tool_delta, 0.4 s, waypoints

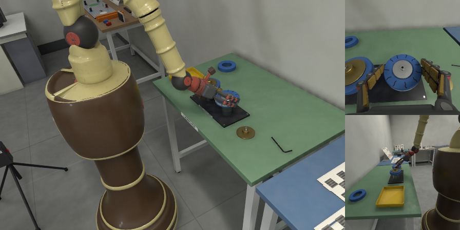R 176 681 966, 72 60 35, 44 -1 -90, 109. Base. Camera 782, -7 62 78, 99 11 0

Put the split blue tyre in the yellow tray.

R518500487500500500490 B500500500
